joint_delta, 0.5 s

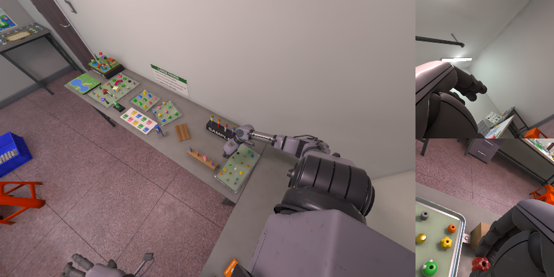R joints -22 47 91 86 -59 -84, 278 -441 119, 0 -1 -100, 39 92 -1, 15, tips 15 31 124, 22 61 125, 5 61 125, -12 43 56, -28 40 51. L joints -26 8 136 136 31 -134, 443 257 384, 75 26 -61, -59 -17 -79, 96, tips 15 12 123, 26 -105 124, 5 -106 125, -16 -106 122, -40 -102 103. Torso joints 666. Base. Camera 197 -56 983, 28 -42 -87, -83 -55 0

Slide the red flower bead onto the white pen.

R699386513364226485486t501512497i500495499m500493497r500500500l500500500 L500502500501501500500 B500500500
